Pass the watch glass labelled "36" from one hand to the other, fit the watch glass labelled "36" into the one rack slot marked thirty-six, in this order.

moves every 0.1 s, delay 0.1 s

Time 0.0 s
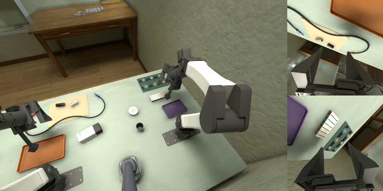C552 R531633374464576554411455504075 L383636318497578562413529459075

hold
R500501501501497499500 L506499503501503500500
R499502504502492498500 L515497508502507501500
R498504507504484496500 L529494514503514502500
R497505511506477494500 L544492519505520502500
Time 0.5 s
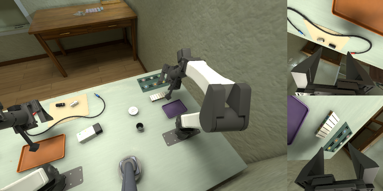C552 R530633375462576552410456499075 L385636319499578563411529463075

R497505515508471493500 L555490522506525502500
R498506517509468492492 L562488524507528503495
R497507517510466492500 L566487524508530503500
R498509516510465492491 L568484525509530504492
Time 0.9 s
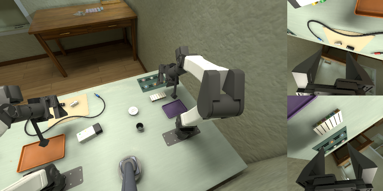C552 R529636379452576544413466465067 L404633327517574566404528493070

R498510516510465493500 L568484526510529504500
R498510516509465493494 L568485525510529504495
R497510516510465493500 L568487524510528504500
R497510515510465493500 L568488522510528504495
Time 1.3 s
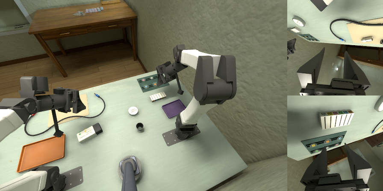C552 R528640385443576531433479429056 L428627335537567564407523530060

R496511514510467494500 L569488522511528504500
R496510513509469495500 L570488522511527504500
R497509511508474496500 L567488521511525504500
R498507509506478497500 L563489520511524503500
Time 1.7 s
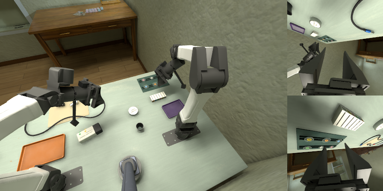C552 R528643390440578518464493407056 L451623343554561558421513560055

R498505506504484497500 L555491517510521503500
R498504504503489498500 L547493513509517502500
R498502502502493499500 L537495509507513502500
L527496507505509501500
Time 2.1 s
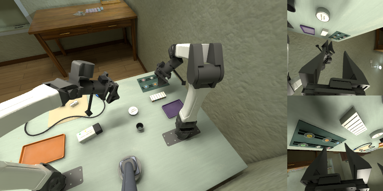C552 R527645392440579511481500402056 L469621348565557551437503577055

L517497505503506500500
hold
hold
hold
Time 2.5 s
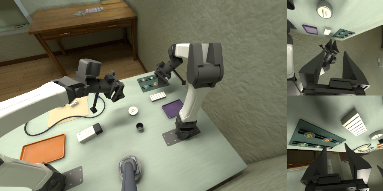C552 R527645392440579511482500402056 L474620349567556548441500581055

R496504505502499500500
R493509510504499500500
R490514516506500501500
R489519517506500500500
R489521515505500500500
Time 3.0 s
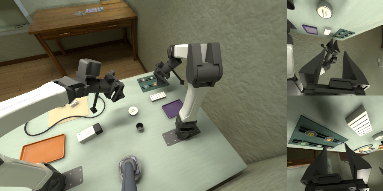C552 R525647395439578514483505402056 L474620349567556548441500581055

R490521512504500500500
R491519507
R493517504501500500500
R495513501
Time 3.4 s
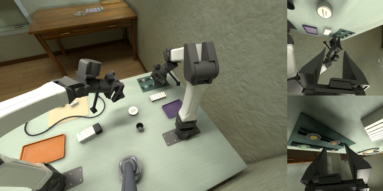C552 R522654400439577519483510402056 L474620349567556548441500581055

R497510500
R498507499
hold
hold
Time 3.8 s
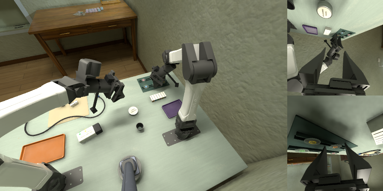C552 R521656400439577519483511402056 L474620349567556548441500581055

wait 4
R499505499500500499476
hold
hold
hold
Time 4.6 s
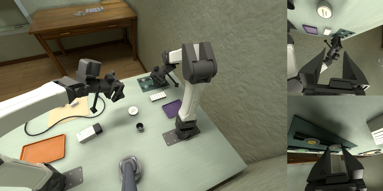C552 R520656400439577519483511402035 L474620350567556548441500581055

R500501499
R501493499499499499495
R499482495497502501500
R492469489494506505500
R483462481489512510500
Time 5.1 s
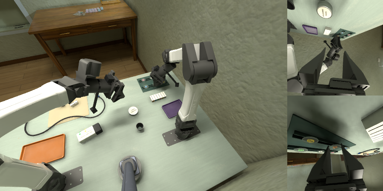C552 R520654399439577517481507402035 L474620349567556548441500581055

R473464473483516515500
R467471466477519518500
R464479464474520520500
R464485462472520520500
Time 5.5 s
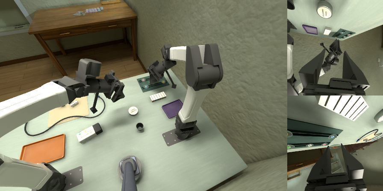C552 R511642390429569515464483408035 L474620349567556548441500581055

R464488463471520519500
R465488464471518519500
R466486464470517519500
R467484463470516518500
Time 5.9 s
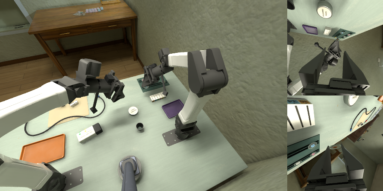C552 R499638377418556511453444431035 L474620349567556548441500581055

R468482463468515518500
R470483464469513517500
R474485468471511515500
R478487473475509512500
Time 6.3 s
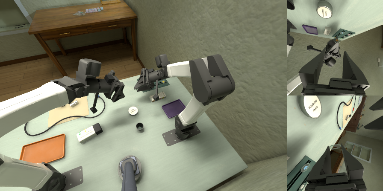C552 R489633365409542509458416466035 L474620350567556548441500581055

R483488477480507510500
R488491482485504508500
R492494487490503506500
R495496492494501504500
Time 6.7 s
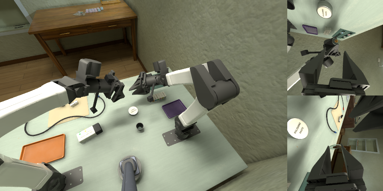C552 R483629358406533508466406491035 L474620350567556548441500581055

hold
R499498498499500501500
hold
hold
hold
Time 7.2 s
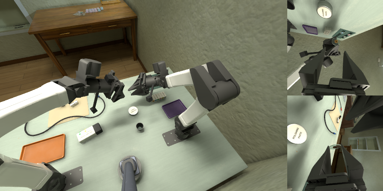C552 R482628357405532508468405495035 L474620350567556548441500581055

L507504505501501499500
L511509510501500498500
L515514514502499497500
L517517516502499497500
L517518515501499498500
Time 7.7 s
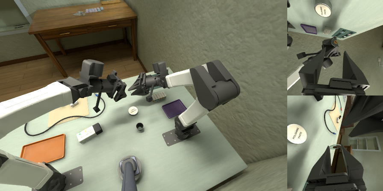C552 R482628357405532508468405495035 L476622352568554549441500581055

L516518513500499499500
L513516511
L512511510500500499500
L509506508
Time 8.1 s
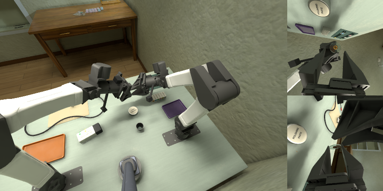C552 R482628357405532508468405495035 L482628357568553551440501580055

L507503506
L505501504
hold
hold
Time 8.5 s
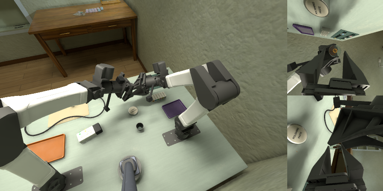C552 R482628357405532508468405495035 L484630359569552550440501580055

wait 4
L504500502500500500493
L505499502500500500476
hold
hold
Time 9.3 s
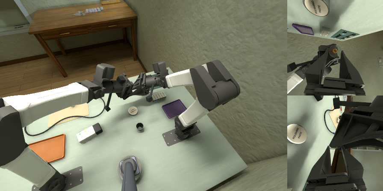C552 R482628357405532508468405495035 L484630359569552550440501580035

hold
L503499501501500499494
hold
hold
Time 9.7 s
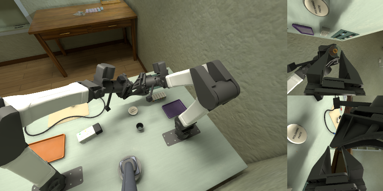C552 R482628357405532508468405495035 L484630359569552551440501580035

R500500498500500500520
hold
hold
L503500500500500500500
R500499499
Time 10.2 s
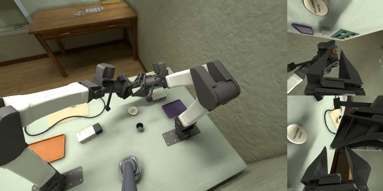C552 R482629357405532508468405495055 L484630359568552551440500580035

R505497502
R512494506501499500500
R524493513505499497500 L506501501499501500500
R535494519510500494500 L510502501498503502500
R542500517518499488500 L517504503496504504500
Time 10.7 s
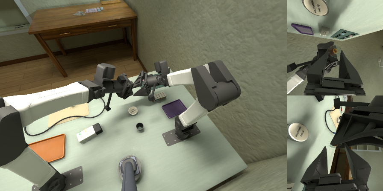C552 R486628359406533507467406494055 L485630359568552551440500580035

R545508513523498483500 L522506504494506506500
R546512509527496478500 L528508505492507508500
R548513509527494476500 L532510505491509509500
R550512509527493474500 L534511505491510510500
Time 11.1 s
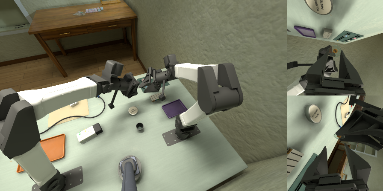C552 R501630364413547515451418471055 L491632361568559543445502583035

R551510509526492474500 L533512505491510510500
R553509508525491473500 L532514504491509510500
R554508508524490473500 L530516504492508509500
R551507508522489475500 L525519502494506507500
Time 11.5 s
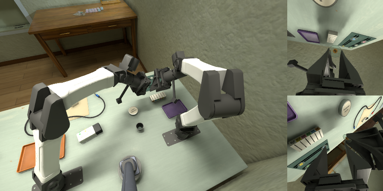C552 R518634367429565525434449444055 L503635363564571530454505589035

R548506508520490477500 L521520502495505505500
R540504507516491480500 L515519501
R534503506513493483500 L511516502498502502500
R525503504509495487500 L507512500
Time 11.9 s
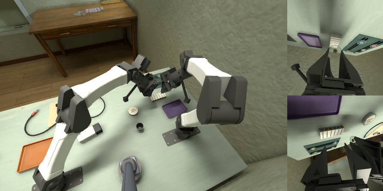C552 R535637369445576535433484428055 L510641364561576522459507591035

R518502502506497491500 L505508500
R511502500503498495500
L501504499
hold
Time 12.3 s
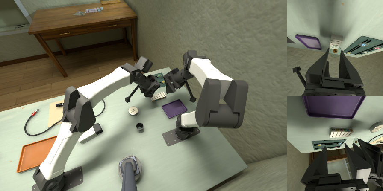C552 R542637371452578540436499424055 L512643365561577521459508591035

hold
hold
L504506501500501500500
L508509502500502498500
L509511503501502498500
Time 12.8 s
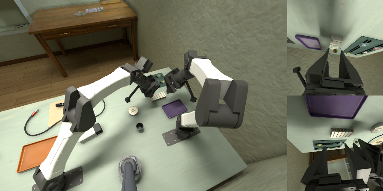C552 R542637371452578540436500423055 L512644365561576521460508591035

L510510503501502497500
L507507503
L505507501
hold
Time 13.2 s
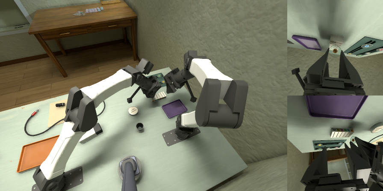C552 R542637371452578540436500423055 L515646367564574521461508592035

L502505499500501500500
hold
hold
L501506498
hold
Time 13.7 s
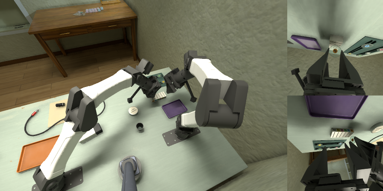C552 R542637371452578540436500423055 L515646367564574521461507592035

hold
hold
L502506498
L502508498
L502509498
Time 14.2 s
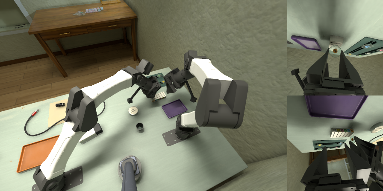C552 R542637371452578540436500423055 L515647367564574521461507592035

L502510498
L503509499
L503509499
L503509499
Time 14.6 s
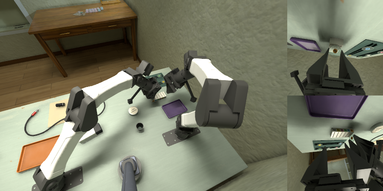C552 R542637371452578540436500423055 L515649367564574521461507592035

L503510499
L502511498
hold
hold
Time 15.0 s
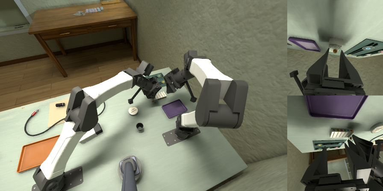C552 R542637371452579540436500423055 L516649367564573522461507592035

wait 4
L501511497
L501513497
hold
hold
